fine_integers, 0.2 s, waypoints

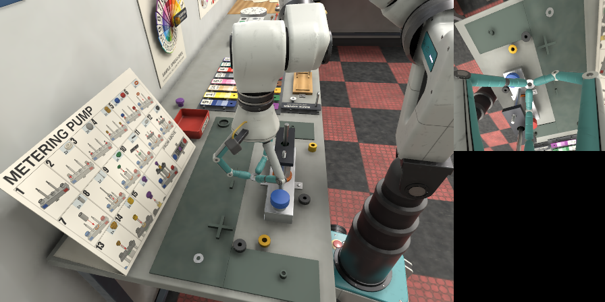R 347 213 109, 1 1 -100, 78 -63 0, 15, tips 0 -11 167, 13 8 168, -13 7 168. Base. Camera 236 583 550, 31 -68 -66, -93 -36 -7
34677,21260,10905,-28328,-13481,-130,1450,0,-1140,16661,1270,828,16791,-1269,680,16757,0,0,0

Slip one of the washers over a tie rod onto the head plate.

32227,18152,16130,-29114,-11882,28,0,0,-940,16596,570,428,16391,-645,492,16463,-7,-4,0
